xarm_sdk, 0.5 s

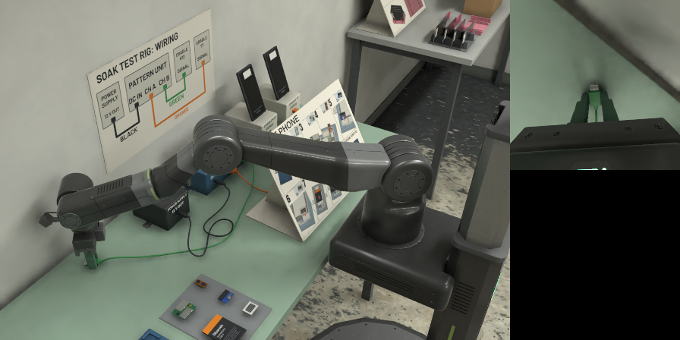R 688 422 14, 0 0 -100, 64 -76 0, 20. Base. Camera -215 1075 1074, 43 -68 -60, -85 -53 -1
arm.set_servo_cartesian([687.9, 421.5, 14.1, 179.7, 0.0, 40.1])
arm.set_gripper_position(152)
base.move(0.0, 0.0, 0.0)

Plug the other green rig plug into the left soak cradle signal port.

arm.set_servo_cartesian([676.6, 413.2, 58.9, 180.0, 0.0, 39.4])
arm.set_gripper_position(74)
base.move(-0.1, 0.1, 0.1)
